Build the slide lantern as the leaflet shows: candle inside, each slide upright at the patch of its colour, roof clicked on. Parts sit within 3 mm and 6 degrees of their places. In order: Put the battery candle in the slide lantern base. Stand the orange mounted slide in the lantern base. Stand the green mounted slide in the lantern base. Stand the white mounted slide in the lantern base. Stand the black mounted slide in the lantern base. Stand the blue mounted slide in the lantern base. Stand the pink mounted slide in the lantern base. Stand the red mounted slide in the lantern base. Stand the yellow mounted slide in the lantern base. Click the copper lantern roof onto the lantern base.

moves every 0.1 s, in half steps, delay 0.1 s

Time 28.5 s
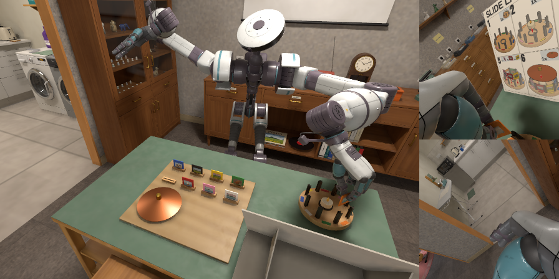C532 R401544519449536422433540563119t521486652i530630654m506630655e420542647 L612625372516599497446511583000t521451652i525432655m509445579e677584470

L514512495
L504504499
hold
hold
L493506502499498496500
L489512503500498494500
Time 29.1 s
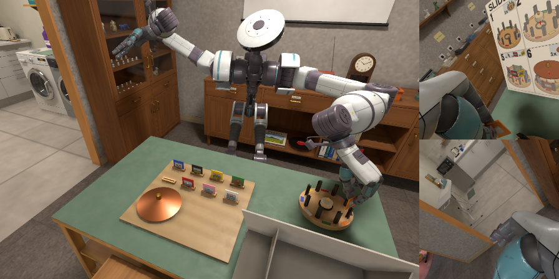C532 R401544519449536422433540563119t521486652i530630654m506630655e420542647 L615626371517599497446512583000t521451652i525432655m509445579e679585471

L487516503
L492514500501500498500e493498496
L496512499501500498500
L498510499
L496510499
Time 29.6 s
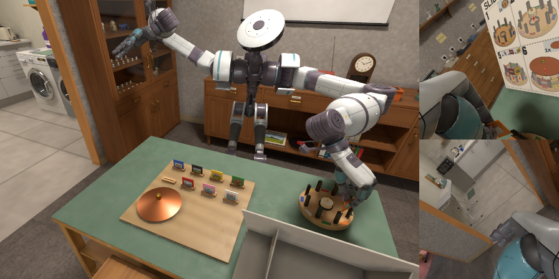C532 R401544519449536422433540563119t521486652i530630654m506630655e420542647 L613630371520598497446513583000t521451653i525432655m509445579e676585470

L496510499
L500510500497500503500
L504510501496500509500
L509516504494500515500
L513522505493500519500
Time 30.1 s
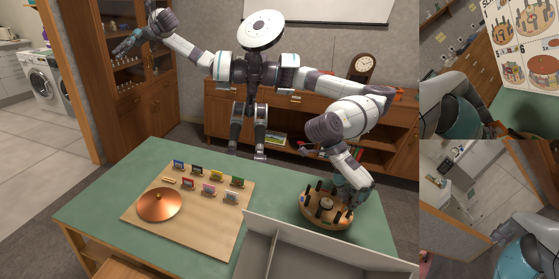C532 R401544519449536422433540563119t521486652i530630654m506630655e420542647 L613632371518598496445513583000t521451652i525432655m509445579e677587470

L511534505494500515500
L506540502496500509500
L500542500e507514504
L500534500
L500520500
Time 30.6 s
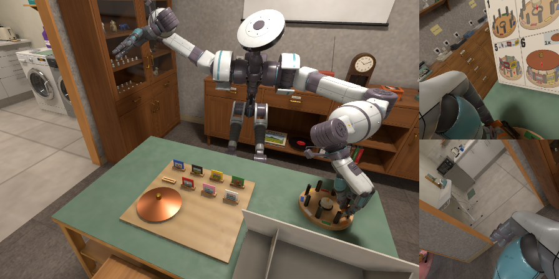C532 R401544519449536422433540563119t521486652i530630654m506630655e420542647 L614641372508599492444511582000t521451653i525432655m509445579e683592474

hold
hold
hold
L500502500t501495499i501507498m500499499
L500504500t500498499i500502499m500499500
